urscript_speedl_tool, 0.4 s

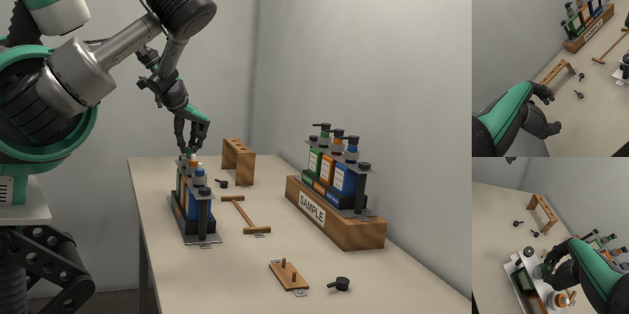R -108 318 1209, 0 100 3, 67 -3 74, 14, tips 16 31 124, 24 60 125, 6 61 125, -10 43 56, -22 42 51. L -203 257 1515, -1 100 0, -100 -1 -7, 45, tips 15 -17 124, 24 -77 125, 6 -77 125, -10 -40 66, -22 -40 59. Base. Camera 1293, 2 27 96, 100 -6 0

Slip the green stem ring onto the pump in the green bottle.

speedl(in_tool([0.001, -0.004, 0.020, 0.02, 0.02, -1.32]), a=5) # right
rq_move(254) # right
set_thumb([-0.005, 0.006, -0.004]) # right
set_index([0.000, -0.004, -0.002]) # right
set_middle([0.000, -0.001, 0.000]) # right
set_ring([0.000, 0.000, 0.000]) # right
set_little([0.000, 0.000, 0.000]) # right
speedl(in_tool([0.000, 0.000, 0.000, 0.00, 0.00, 0.00]), a=5) # left
rq_move(135) # left
set_thumb([0.000, 0.000, 0.000]) # left
set_index([0.000, 0.000, 0.000]) # left
set_middle([0.000, 0.000, 0.000]) # left
set_ring([0.000, 0.000, 0.000]) # left
set_little([0.000, 0.000, 0.000]) # left
set_base([0.000, 0.000, 0.000])
